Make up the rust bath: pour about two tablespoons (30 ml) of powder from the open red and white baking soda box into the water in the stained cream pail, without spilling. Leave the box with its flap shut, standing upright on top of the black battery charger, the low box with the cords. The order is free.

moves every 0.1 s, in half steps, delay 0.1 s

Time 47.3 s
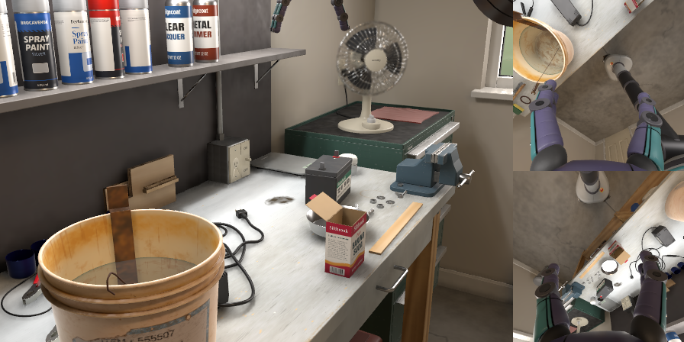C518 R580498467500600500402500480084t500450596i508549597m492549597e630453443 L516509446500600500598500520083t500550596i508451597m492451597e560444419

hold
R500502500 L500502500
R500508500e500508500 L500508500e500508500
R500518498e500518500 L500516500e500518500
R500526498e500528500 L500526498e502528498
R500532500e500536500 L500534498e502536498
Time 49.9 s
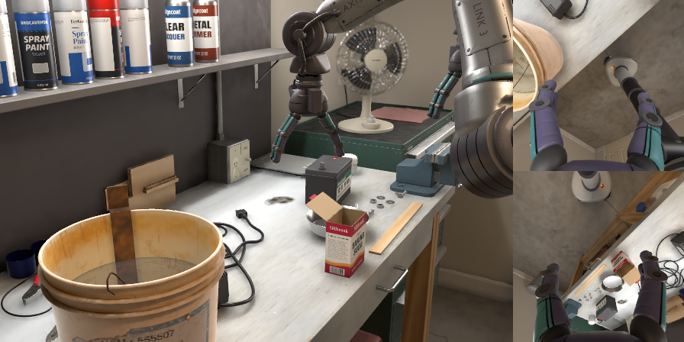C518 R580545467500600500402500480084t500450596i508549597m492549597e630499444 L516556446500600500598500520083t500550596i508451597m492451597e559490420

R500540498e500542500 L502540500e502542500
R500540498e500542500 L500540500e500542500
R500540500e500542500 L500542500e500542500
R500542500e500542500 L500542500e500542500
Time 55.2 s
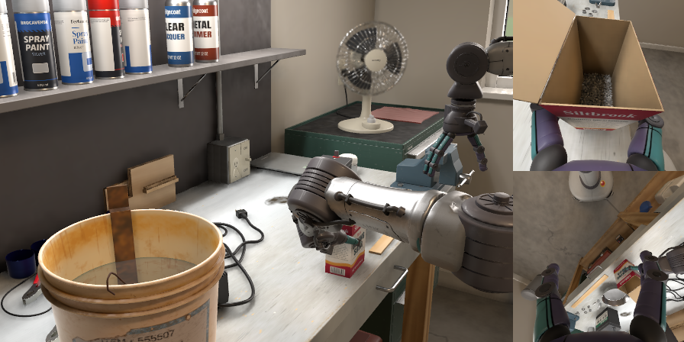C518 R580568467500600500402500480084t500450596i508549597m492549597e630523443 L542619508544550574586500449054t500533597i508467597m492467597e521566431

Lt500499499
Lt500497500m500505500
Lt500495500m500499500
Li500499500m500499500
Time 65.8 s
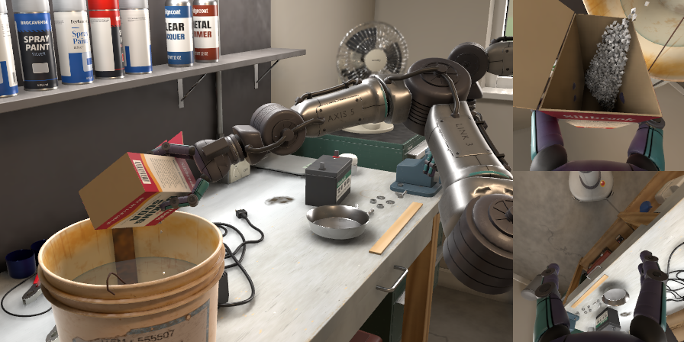C518 R580568467500600500402500480084t500450596i508549597m492549597e630523443 L466556416410535473544572446047t500529596i508470597m492471597e558533438

hold
hold
hold
hold
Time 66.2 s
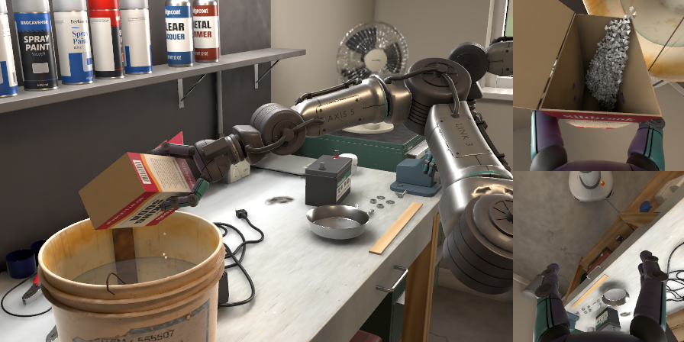C518 R580568467500600500402500480084t500450596i508549597m492549597e630523443 L466556416410535473544572446047t500529596i508470597m492471597e558533438

hold
hold
hold
hold
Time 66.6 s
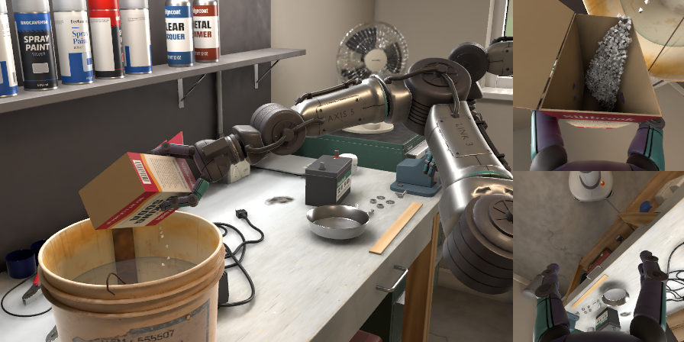C518 R580568467500600500402500480084t500450596i508549597m492549597e630523443 L466556416410535473544572446047t500529596i508470597m492471597e558533438

hold
hold
hold
hold
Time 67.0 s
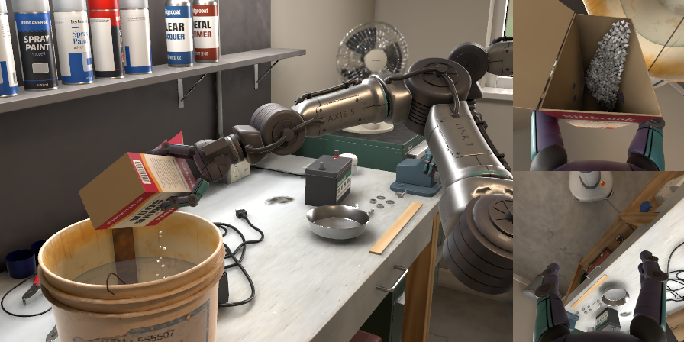C518 R580568467500600500402500480084t500450596i508549597m492549597e630523443 L466556416410535473544572446047t500529596i508470597m492471597e558533438

hold
hold
hold
hold
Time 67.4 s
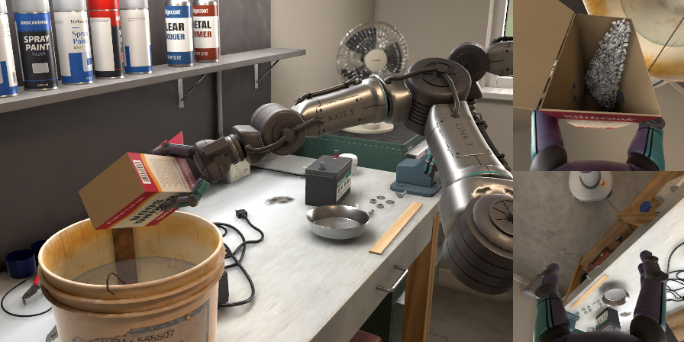C518 R580568467500600500402500480084t500450596i508549597m492549597e630523443 L466556416410535473544572446047t500529596i508470597m492471597e558533438

hold
hold
hold
hold
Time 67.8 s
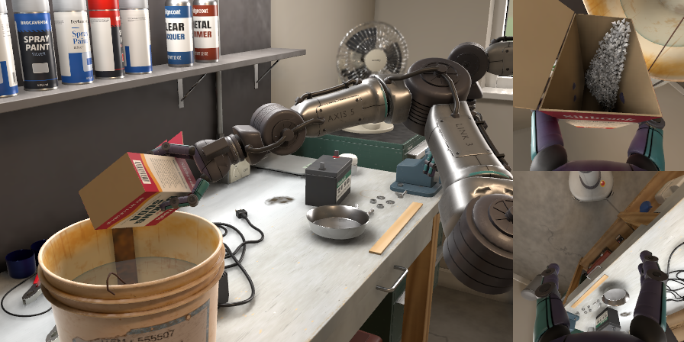C518 R580568467500600500402500480084t500450596i508549597m492549597e630523443 L466556416410535473544572446047t500529596i508470597m492471597e558533438

hold
hold
hold
hold
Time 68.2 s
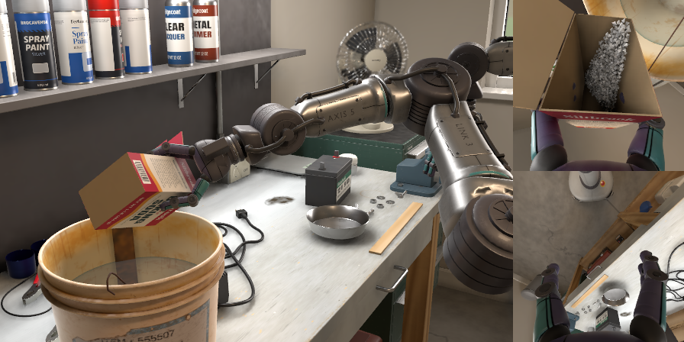C518 R580568467500600500402500480084t500450596i508549597m492549597e630523443 L466556416410535473544572446047t500529596i508470597m492471597e558533438

hold
hold
hold
hold
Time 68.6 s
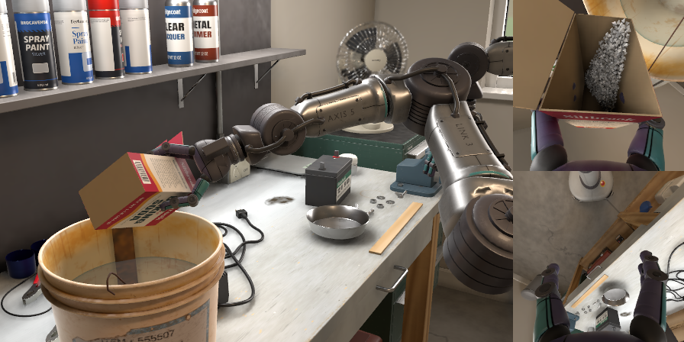C518 R580568467500600500402500480084t500450596i508549597m492549597e630523443 L466556416410535473544572446047t500529596i508470597m492471597e558533438

L502498502498500500500
L502498504496500502500
hold
hold
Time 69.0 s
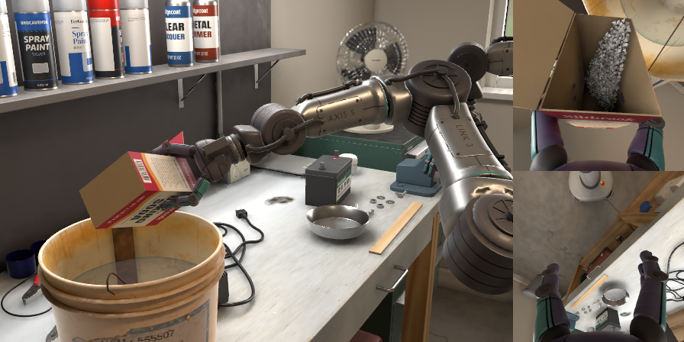C518 R580568467500600500402500480084t500450596i508549597m492549597e630523443 L466556416410534472544571445047t500529596i508470597m492471597e559534438

hold
hold
L502498502496500502500
L502498502494500502500
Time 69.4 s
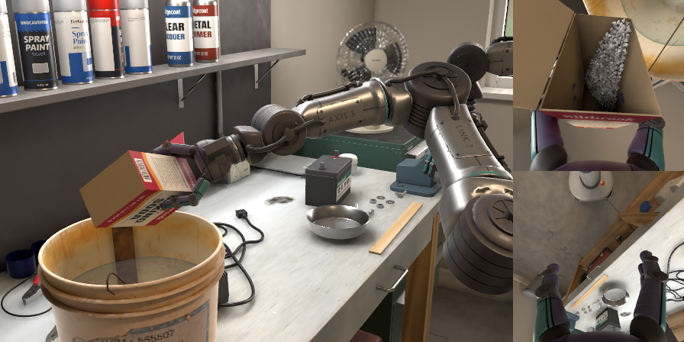C518 R580568467500600500402500480084t500450596i508549597m492549597e630523443 L466556416410534472544571445047t500529596i508470597m492471597e559535438

L502498502496500502500
hold
hold
hold
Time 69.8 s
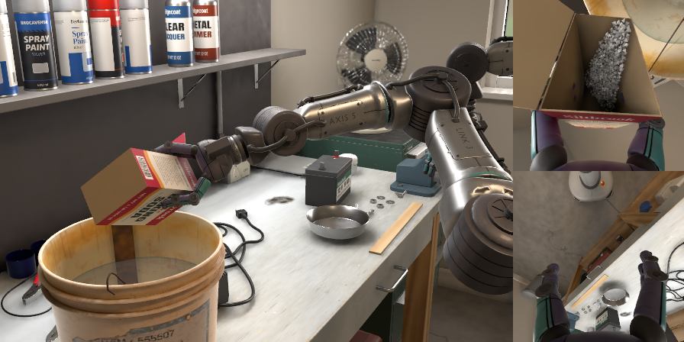C518 R580568467500600500402500480084t500450596i508549597m492549597e630523443 L466556417410532471543570443047t500529596i508470597m492471597e559536439

hold
hold
hold
hold
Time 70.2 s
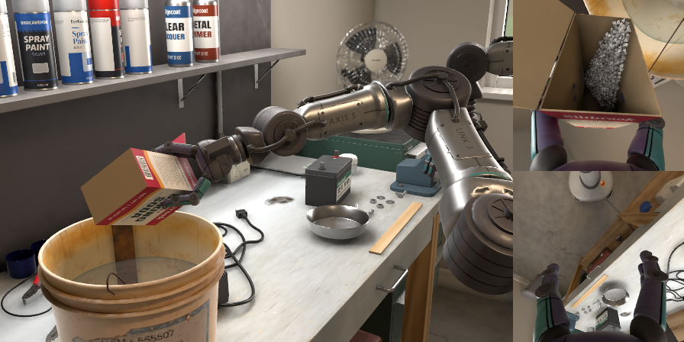C518 R580568467500600500402500480084t500450596i508549597m492549597e630523443 L466556417410532471543570443047t500529596i508470597m492471597e559536439

hold
hold
hold
hold
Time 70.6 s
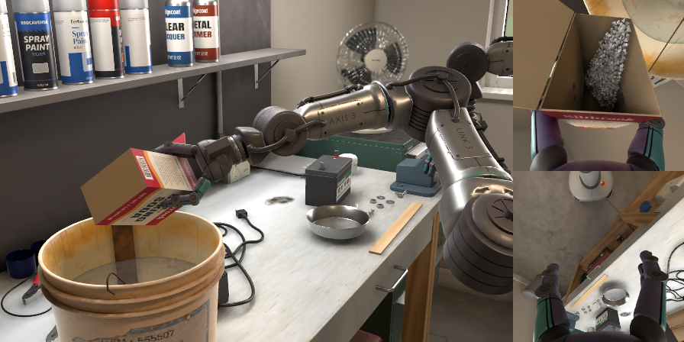C518 R580568467500600500402500480084t500450596i508549597m492549597e630523443 L466556417410532471543570443047t500529596i508470597m492471597e559536439

hold
hold
L502498500496500502500
L502498502
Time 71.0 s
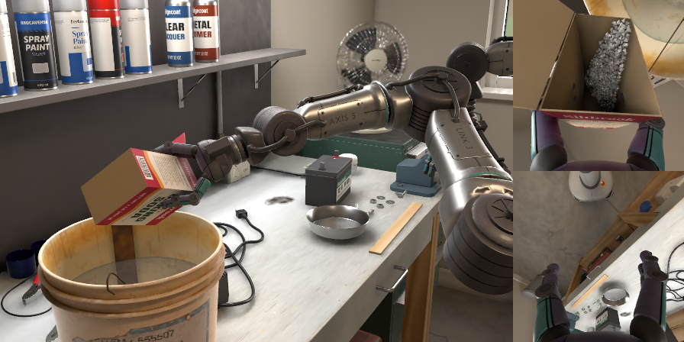C518 R580568467500600500402500480084t500450596i508549597m492549597e630523443 L466556417410532471543570443047t500529596i508470597m492471597e559536439

L502498502496500502500
hold
hold
hold
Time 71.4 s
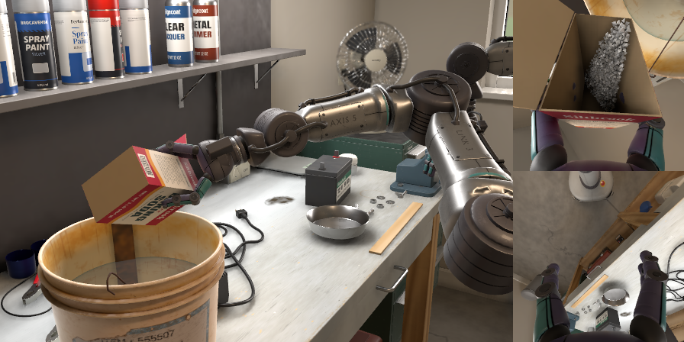C518 R580568467500600500402500480084t500450596i508549597m492549597e630523443 L466556417409530471542569442047t500529596i508470597m492471597e560538440

hold
hold
hold
hold
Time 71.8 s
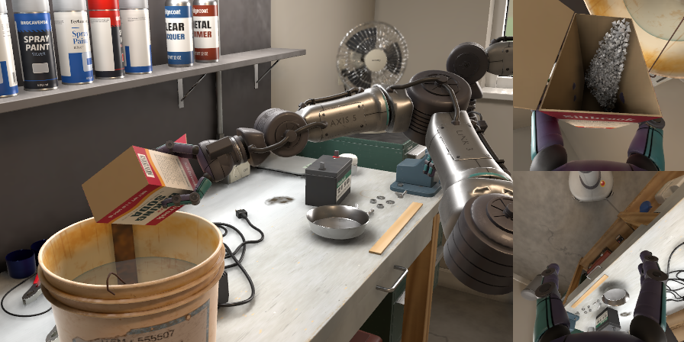C518 R580568467500600500402500480084t500450596i508549597m492549597e630523443 L466556417409530471542570442047t500529596i508470597m492471597e560538440

L502498502498500502500
L502498504496500502500
L502498502496500502500
hold
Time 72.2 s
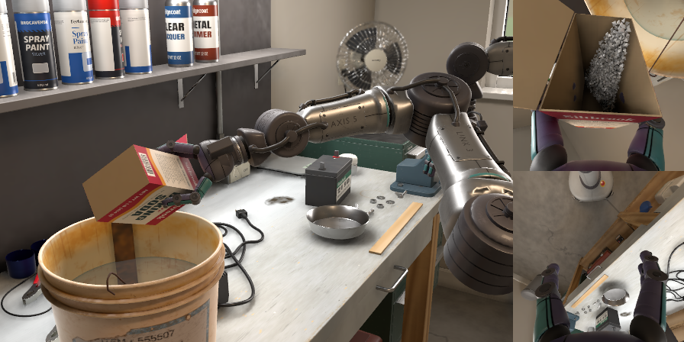C518 R580568467500600500402500480084t500450596i508549597m492549597e630523443 L467556418409529470541569441047t500529596i508470597m492471597e560539441

hold
hold
hold
hold
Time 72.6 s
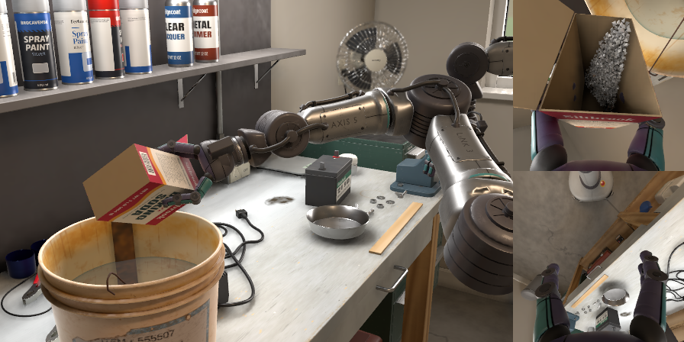C518 R580568467500600500402500480084t500450596i508549597m492549597e630523443 L467556418409528470541569440047t500529596i508470597m492471597e560539441

L498500494506500498500
L495502490516500493500
L493502484525500488500
L491504481531500484500
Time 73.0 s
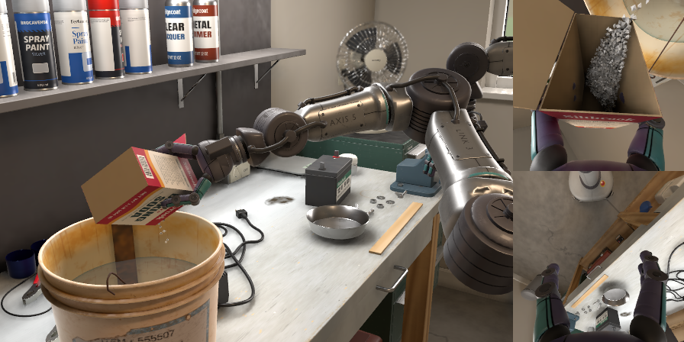C518 R580568467500600500402500480084t500450596i508549597m492549597e630523443 L466556417410532472543571444047t500529596i508470597m492471597e559536439

L491506479533500482500
L491506479533500482500
L493502478535500482500
L495498478535500482500
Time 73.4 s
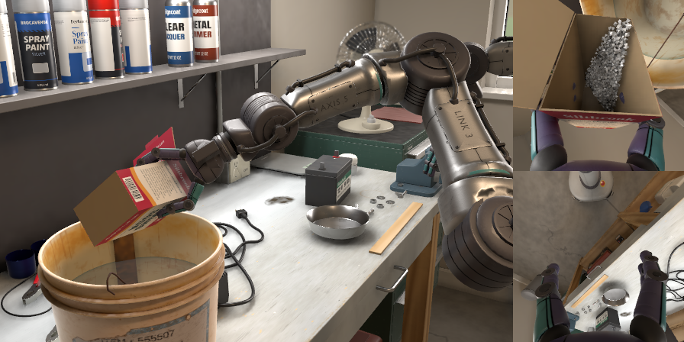C518 R580568467500600500402500480084t500450596i508549597m492549597e630523443 L464558413415549481552576461047t500529596i508470597m492471597e554523430

L501490476533500482500
L509482475533500484500
L515480477535500484500
L517480475535500482500
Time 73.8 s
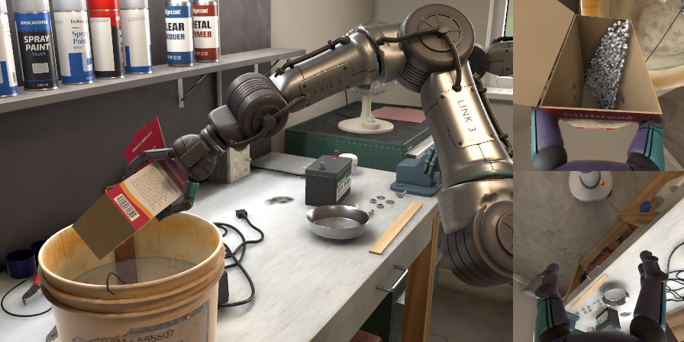C518 R580568467500600500402500480084t500450596i508549597m492549597e630523443 L464556408422563495563576480047t500529596i508470597m492471597e550515419

L515482477533500482500
L515482485533498484500e496486468
L511484513533494488500e501496490
L507486544533490490500e505504512
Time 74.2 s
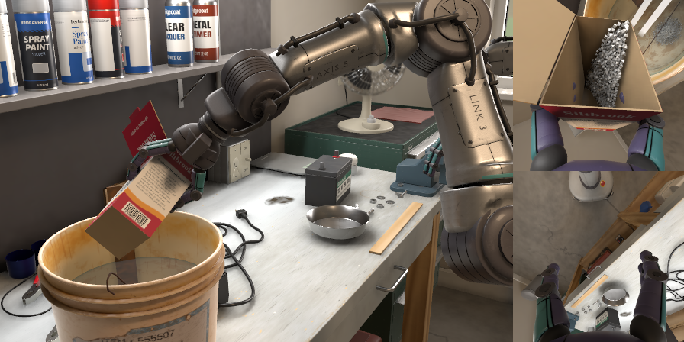C518 R580568467500600500402500480084t500450596i508549597m492549597e630523443 L467553404431572512572569499047t500529596i508470597m492471597e550510410

L504486570534484494500e508512532
L501486586534480496500
L499486594532480498500
L499486594532480498500
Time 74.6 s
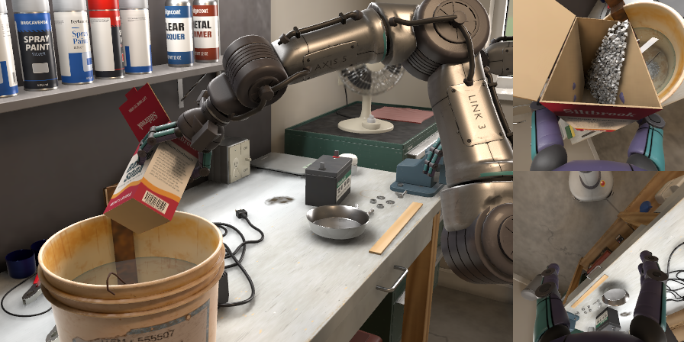C518 R580568467500600500402500480084t500450596i508549597m492549597e630523443 L468550418433571523575562524047t500529596i508470597m492471597e551512415

L499486594532480498500
L499486594534478496500
L499486594534478496500e504536542
L499488594532480498500e500540542
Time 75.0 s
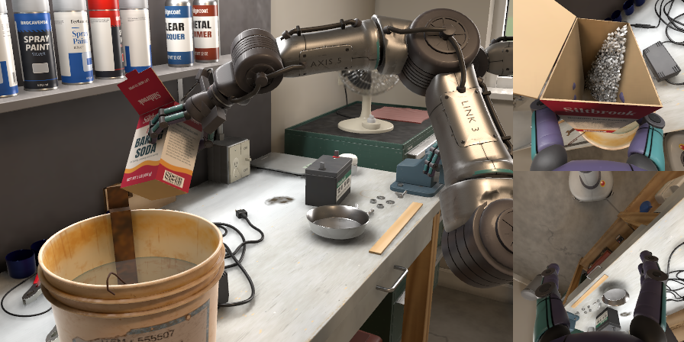C518 R580568467500600500402500480084t500450596i508549597m492549597e630523443 L468547438431567529570552549047t500529596i508470597m492471597e553518424

L501490594532480498500e498540538
L501498592534480498500
L499524582532480498500
L498552572530480496500
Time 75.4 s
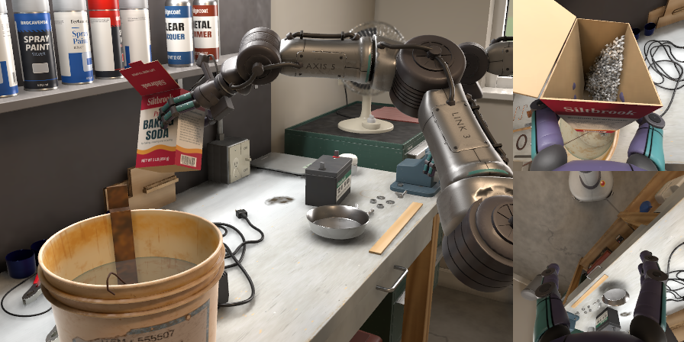C518 R580568467500600500402500480084t500450596i508549597m492549597e630523443 L468546458428561533562536569047t500529596i508470597m492471597e553527433

L500578560528482496500
L501594546526484498500
L502602534524486499500e504550526
L502606526522486499500e499552524
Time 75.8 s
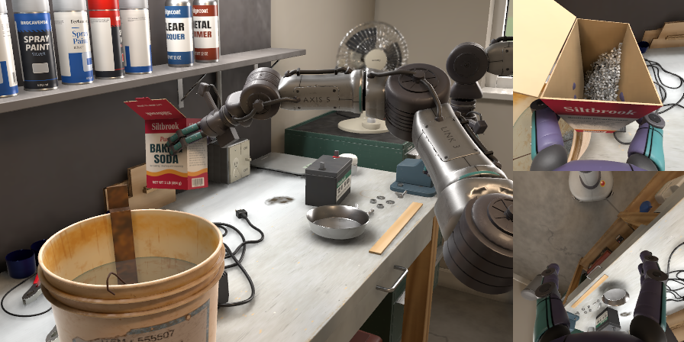C518 R580568467500600500402500480084t500450596i508549597m492549597e630523443 L468561472425556535553519583047t500529596i508470597m492471597e553536439

L501608522520488499500e495550518
L501608520518488499500e491558517
L501600516516490499500e493568516
L501588512512492499500e495572514
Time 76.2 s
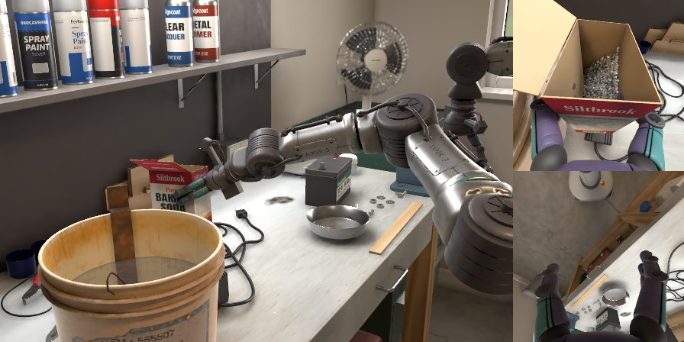C518 R580568467500600500402500480084t500450596i508549597m492549597e630523443 L468584477422552536545505589047t500529596i508470597m492471597e552548443

L500564506506496500500
L502542502
L502520498
hold
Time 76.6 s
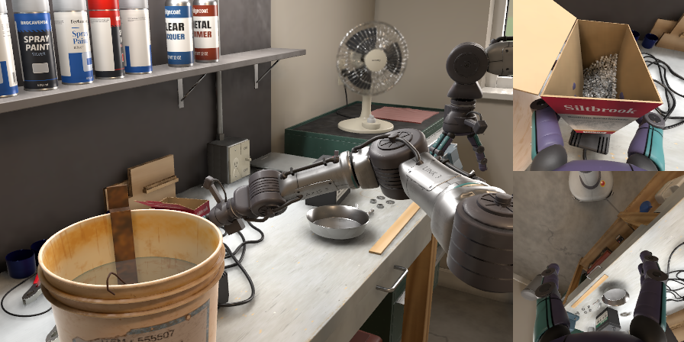C518 R580568467500600500402500480084t500450596i508549597m492549597e630523443 L468599479421550536541500591047t500529596i508470597m492471597e552560445

L500498500
hold
hold
hold
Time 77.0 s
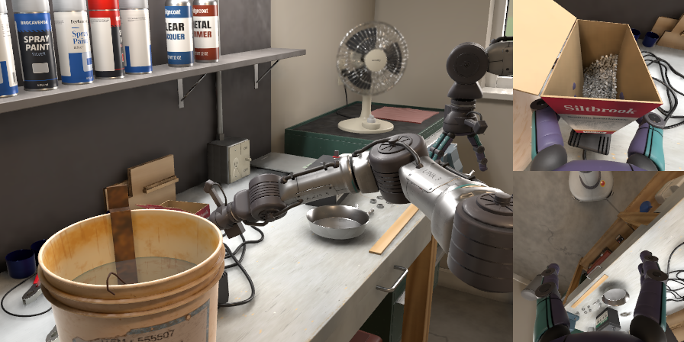C518 R580568467500600500402500480084t500450596i508549597m492549597e630523443 L468600479421550536542500591047t500529596i508470597m492471597e552561445

hold
hold
L502496498
hold
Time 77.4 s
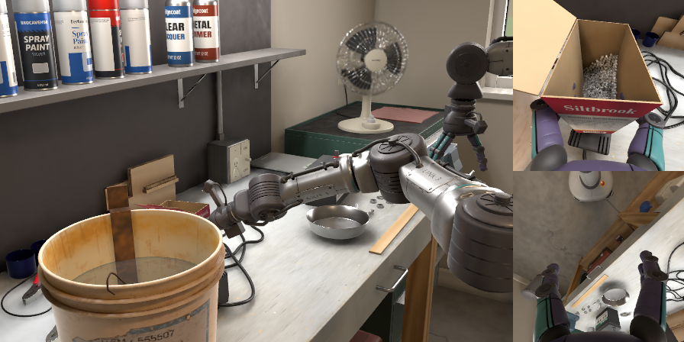C518 R580568467500600500402500480084t500450596i508549597m492549597e630523443 L468600479421550536542500591047t500529596i508470597m492471597e552561445

hold
hold
hold
L500498500
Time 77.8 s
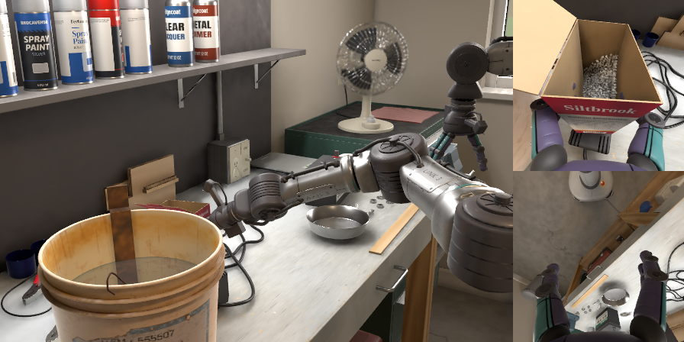C518 R580568467500600500402500480084t500450596i508549597m492549597e630523443 L468600478421550536542500591047t500529596i508470597m492471597e552561445

hold
hold
hold
hold
